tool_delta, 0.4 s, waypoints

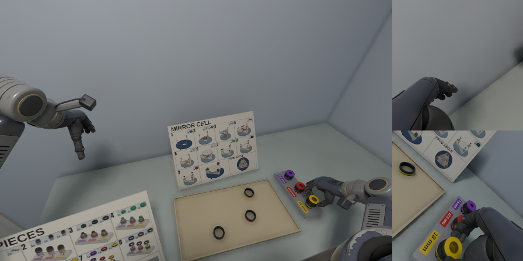R 473 642 362, 0 100 0, -36 0 93, 30, tips 16 23 124, 24 68 126, 7 67 125, -10 43 56, -22 42 51. L -332 352 383, 0 100 0, 24 0 -97, 96, tips 15 12 123, 21 -106 124, 4 -106 125, -13 -107 122, -28 -104 102. Base. Camera 716, 0 63 78, 100 0 0

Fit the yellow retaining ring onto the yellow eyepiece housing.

R501500505500500500485t501515497i499491498m500494498r499500501l501499501 L500500500500500500500 B500500500
